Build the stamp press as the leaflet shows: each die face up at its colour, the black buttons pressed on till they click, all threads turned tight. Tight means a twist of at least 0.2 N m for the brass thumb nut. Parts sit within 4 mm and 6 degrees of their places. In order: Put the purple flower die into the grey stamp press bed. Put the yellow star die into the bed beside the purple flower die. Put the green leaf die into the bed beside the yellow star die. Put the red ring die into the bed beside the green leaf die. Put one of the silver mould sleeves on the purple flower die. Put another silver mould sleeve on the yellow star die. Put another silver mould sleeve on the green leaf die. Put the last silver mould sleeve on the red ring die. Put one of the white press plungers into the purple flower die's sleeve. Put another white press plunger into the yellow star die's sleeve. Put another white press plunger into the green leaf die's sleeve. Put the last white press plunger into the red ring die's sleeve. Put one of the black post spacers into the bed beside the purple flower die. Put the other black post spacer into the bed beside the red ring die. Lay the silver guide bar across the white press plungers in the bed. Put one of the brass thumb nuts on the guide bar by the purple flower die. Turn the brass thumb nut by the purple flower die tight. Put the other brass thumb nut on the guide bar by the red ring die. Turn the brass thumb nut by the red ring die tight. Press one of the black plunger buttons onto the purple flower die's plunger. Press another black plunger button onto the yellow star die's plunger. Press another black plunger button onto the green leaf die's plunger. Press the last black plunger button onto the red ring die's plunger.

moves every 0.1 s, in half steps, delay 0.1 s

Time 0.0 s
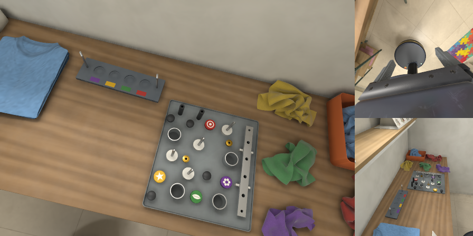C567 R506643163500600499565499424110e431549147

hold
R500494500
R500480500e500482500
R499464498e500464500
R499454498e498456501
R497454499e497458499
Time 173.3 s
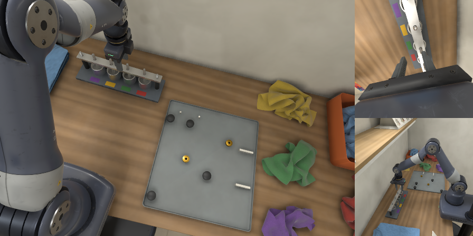C567 R476665366500600500528500596043e458552303

R574500399
R575500396
R576498398499498498500
R575500401
R576500398
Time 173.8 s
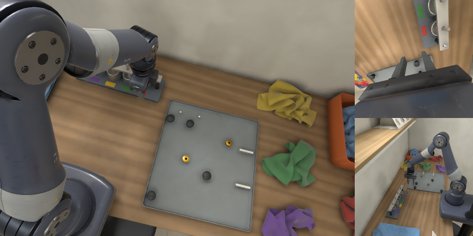C567 R498664336500600500527500596043e468544285

R576514398
R574536399
R575556401
R577572400
R577580400
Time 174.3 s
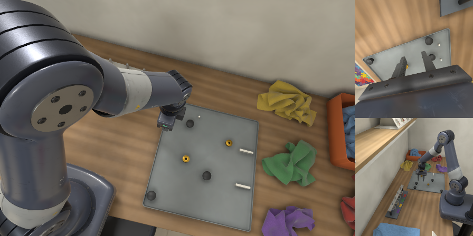C567 R519673309500600500527500596043e483547278

R573582402
R559570422
R536552452
R518532477
R507514492
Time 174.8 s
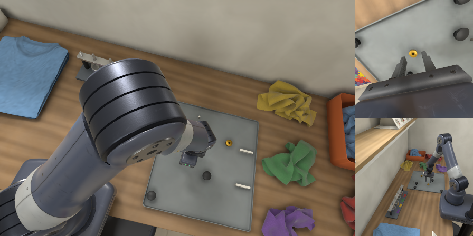C567 R534692289500600500527500596043e500557274

hold
hold
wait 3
R498500501
hold
R498500501
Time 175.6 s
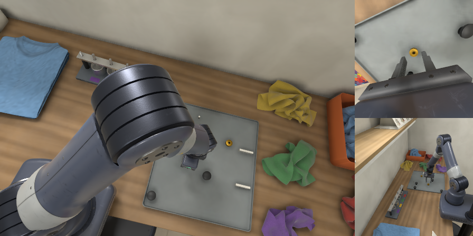C567 R534692289500600500527500596043e500558274

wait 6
R497508499
R497516499
R497528499
R499536498
R499534498
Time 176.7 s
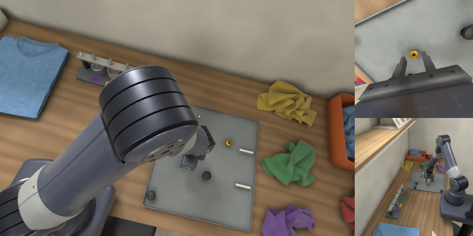C567 R534696289500600500527500596043e502560275

R500520500
R500508500
hold
hold
R500500500500500500475
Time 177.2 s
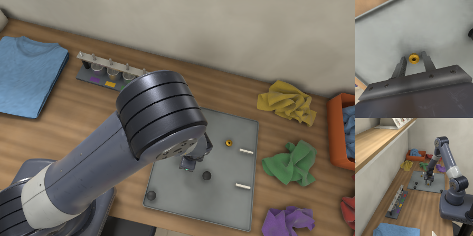C567 R534701289500600500527500596043e506564277

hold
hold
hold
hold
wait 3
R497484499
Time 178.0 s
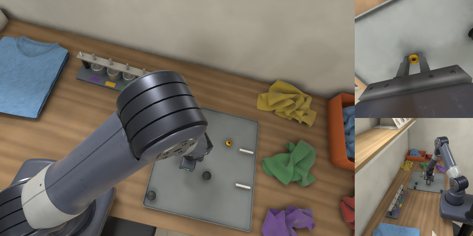C567 R534702289500600500527500596026e506564277

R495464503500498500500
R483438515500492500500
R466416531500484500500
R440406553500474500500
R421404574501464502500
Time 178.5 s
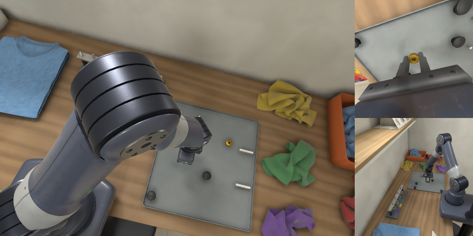C567 R527684296501600500515500599027e490551276

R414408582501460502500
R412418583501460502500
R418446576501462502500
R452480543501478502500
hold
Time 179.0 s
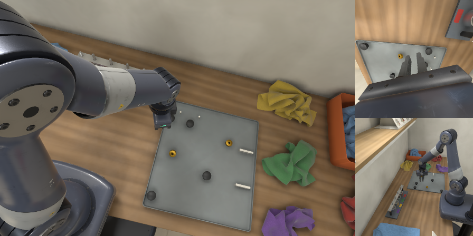C567 R506666315501600500483500598018e470542276

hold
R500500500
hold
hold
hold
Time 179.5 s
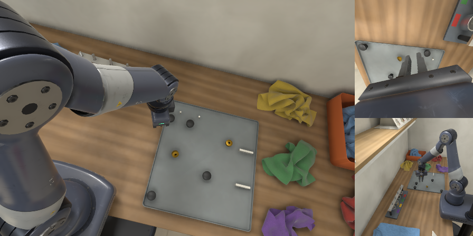C567 R506666315500600500483500598018e470542277

hold
R504496494499508503523
R507492487500520504500
R513492478500538509500
R517496471500552513500
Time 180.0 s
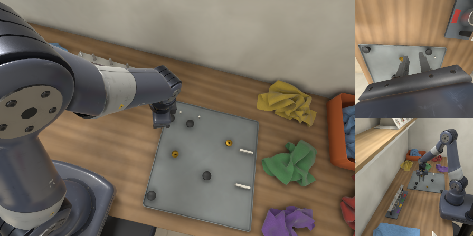C567 R508665313496600500499500600037e471541275

R520498469500558513500
R522498468503562514500
R522498468505562513500
R523500470506560512500
R521500471508562512500
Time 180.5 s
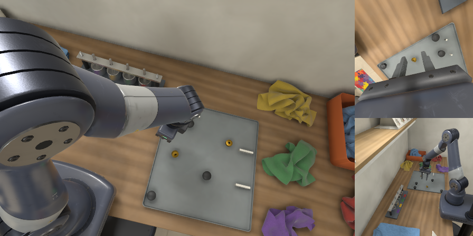C567 R514665304485598510554500584041e477542270

R524498472510562511500
R525498474512560510500
R527498473511560508500
R526498471513560507500
R525500474512556505500
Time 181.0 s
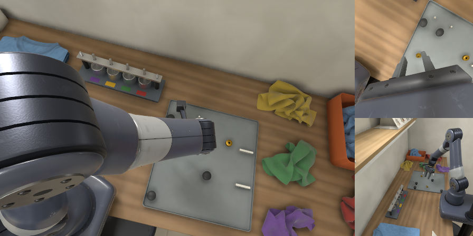C567 R521665297488595529592500540041e480542262

R518514482508540503500
R510532488505522502500
R504546495503510501500
R502552499
R500554500
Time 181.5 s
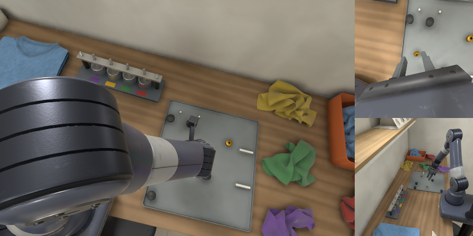C567 R524674294493593535598500519041e488546262

R500556500
R500554500
R498552501
R497544499
R499534498
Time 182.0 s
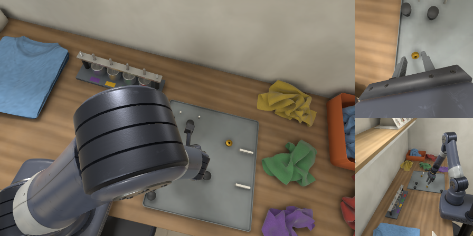C567 R524689294493593535598500519041e500554265

R500518500
R500506500
hold
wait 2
R498508501500504500500
R498520501500506500500
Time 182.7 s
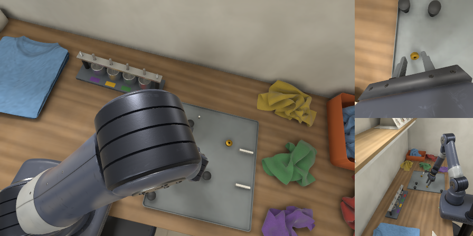C567 R524691294493593535598500519041e502556266

R497530499500504500500
R499534498
R500530500499502498500
R500524500
R497514499500500500500
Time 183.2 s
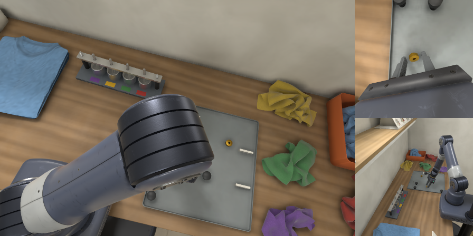C567 R524699294494593535599500516041e507562268

hold
hold
R500500500500500500477
hold
hold
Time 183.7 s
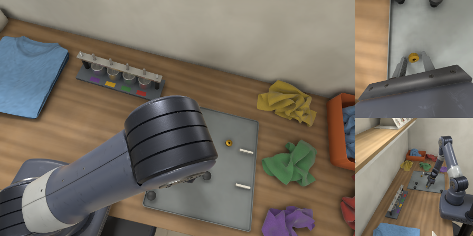C567 R524701294494593535599500516034e509563268

hold
hold
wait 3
R500486500
R499476498497500499500
R498480496487500497500
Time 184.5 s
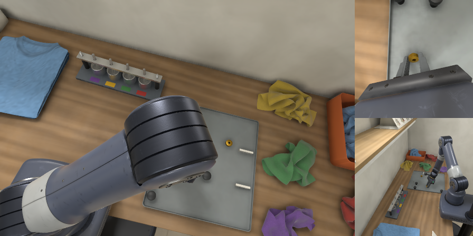C567 R524700294494593535599500516026e508563268

R497494495479498498500
R499500494471498497500
R498502492466498495500
R498500492463498494500
R500500491462498492500
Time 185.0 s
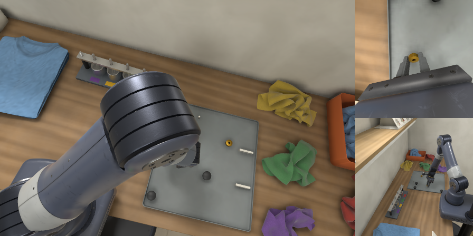C567 R523698293497599511598500518026e501559276

R502500490462500492500
R502498490462500492500
R501498488462498492500
R502498490465498493500
R501498493468500494500
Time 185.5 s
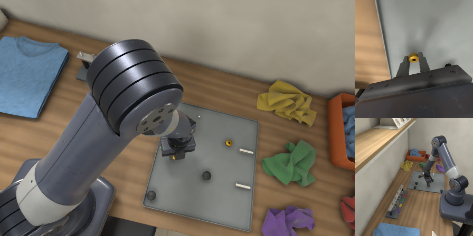C567 R524698290505597477598500520026e497562288

R499502494470500495500
R500508496482498496500
R500516496492498497500
R499516498
R499512498
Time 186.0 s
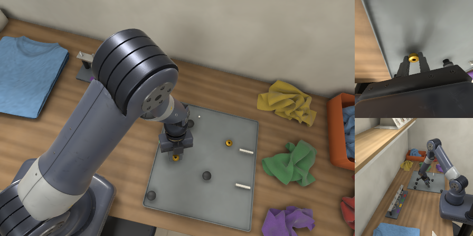C567 R524700289509591460598500520026e497567294

R499506498
hold
hold
R499500498500500500513
hold
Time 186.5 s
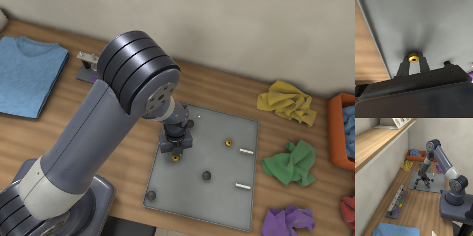C567 R524701289509591460598500521032e498567295

hold
hold
R498494501
R498486505
R497482508
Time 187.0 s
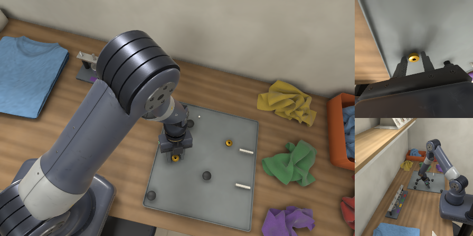C567 R524700290509591460598500521039e497567295

R498482505
R498474501
R499454498
R500444500
R500446500503502501500
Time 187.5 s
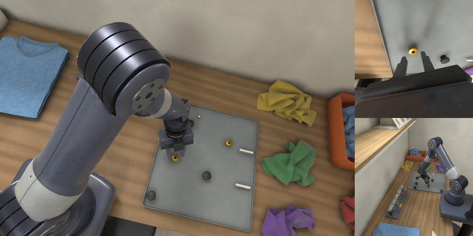C567 R524690291509591460598500521039e492560291

R499460498508500503500
R499482498517500503500
R501498497525500505500
R501502497530500507500
R500502496533500508500
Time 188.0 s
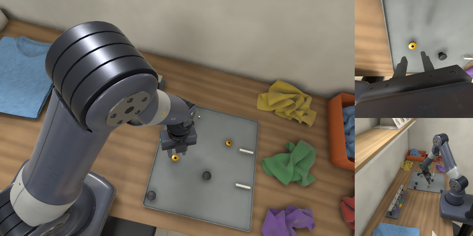C567 R524685290505597477598500520039e490553281

R501500497535500507500
R501500497530500505500
R499500498520500503500
R500498500512500501500
R500498500504500500500
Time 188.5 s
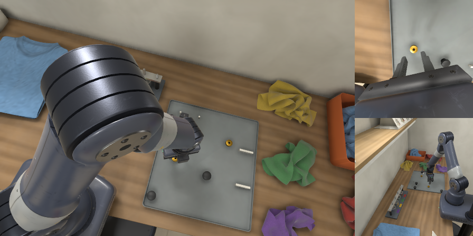C567 R524685290500600500598500520039e491550273

hold
hold
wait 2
R500514500500498500504
R500526500500496500500
R500530500500496500500
